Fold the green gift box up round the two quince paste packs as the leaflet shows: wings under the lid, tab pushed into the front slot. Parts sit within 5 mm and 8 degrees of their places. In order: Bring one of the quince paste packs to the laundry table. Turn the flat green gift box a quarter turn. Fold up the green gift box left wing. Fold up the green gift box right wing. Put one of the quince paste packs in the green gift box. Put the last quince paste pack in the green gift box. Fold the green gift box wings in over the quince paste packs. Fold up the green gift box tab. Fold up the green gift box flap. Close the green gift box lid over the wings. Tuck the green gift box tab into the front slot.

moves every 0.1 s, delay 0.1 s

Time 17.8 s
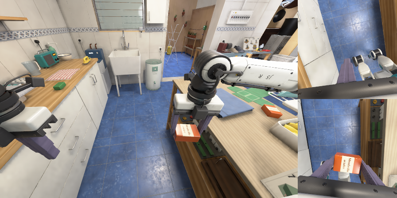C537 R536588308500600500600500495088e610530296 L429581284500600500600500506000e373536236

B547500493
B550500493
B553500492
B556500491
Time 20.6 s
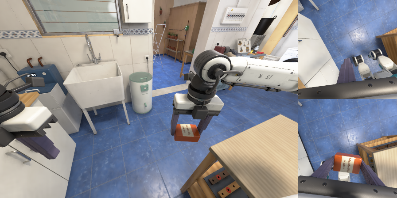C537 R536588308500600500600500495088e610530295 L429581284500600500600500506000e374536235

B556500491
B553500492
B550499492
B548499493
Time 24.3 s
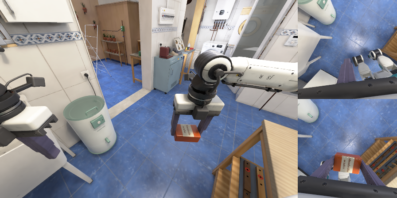C537 R536588308500600500600500495088e610530298 L429581284500600500600500506000e373536239

R501499500 L501500500 B568495421
B570495419
B571494418
B571494417
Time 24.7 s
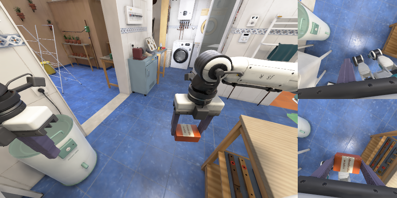C537 R536588308500600500600500495088e609530297 L429581284500600500600500506000e374536231

B571495417
B571495417
B571495418
B570495419
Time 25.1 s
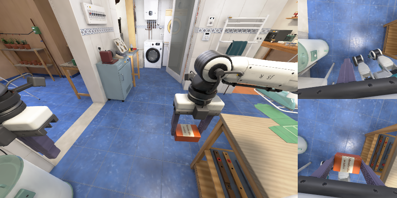C537 R536588308500600500600500495088e609530297 L429581284500600500600500506000e374536231

B568495421
B566495423
B564495425
B562496428
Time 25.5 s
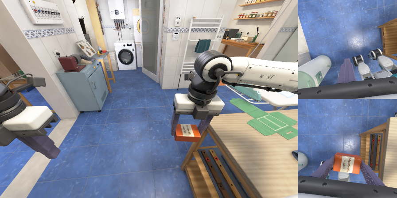C537 R536588308500600500600500495088e609530297 L429581284500600500600500506000e374536232

B559496431
B556497435
B552497440
B548497444
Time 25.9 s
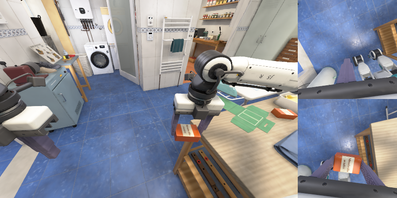C537 R536588308500600500600500495088e609530297 L429581284500600500600500506000e373536233

B544498449
B540499454
B535499459
B530499465
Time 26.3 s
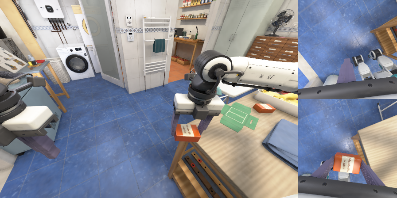C537 R536588308500600500600500495088e610530297 L429581284500600500600500506000e373536235

L500499498 B525499471
B520500476
R499499500 B515500482
B510500489
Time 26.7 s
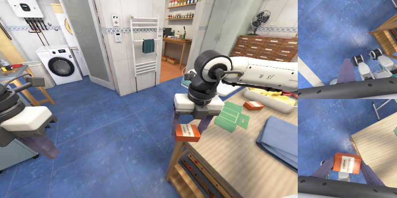C537 R536588308500600500600500495088e610530297 L429581284500600500600500506000e373536237

hold
R500499499
hold
hold
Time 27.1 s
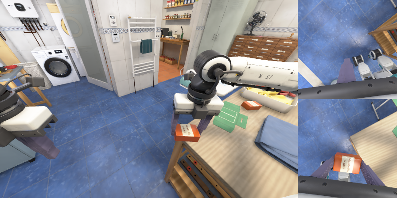C537 R536588308500600500600500495088e610530298 L429581284500600500600500506000e373536239

hold
B500500498
B502500492
B505500481
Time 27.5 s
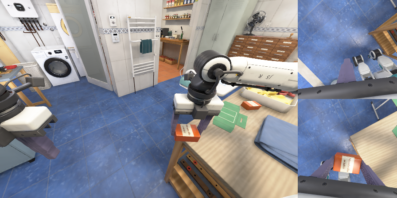C537 R536588308500600500600500495088e610530298 L429581284500600500600500506000e373536238

B507500469
R501500500 L501500501 B509500459
B511499450
B513499442
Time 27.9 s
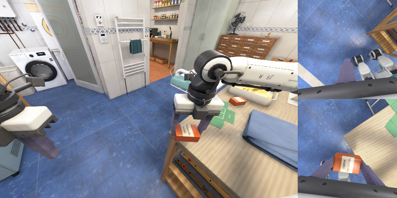C537 R536588308500600500600500495088e609530299 L429581284500600500600500506000e373536236

B515499435
B516499429
R501499500 L500500501 B517499426
B517499424
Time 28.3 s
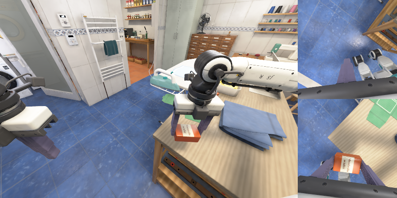C537 R536588308500600500600500495088e608530300 L429581284500600500600500506000e373536234

B517499423
B517499424
B516499428
B515499433
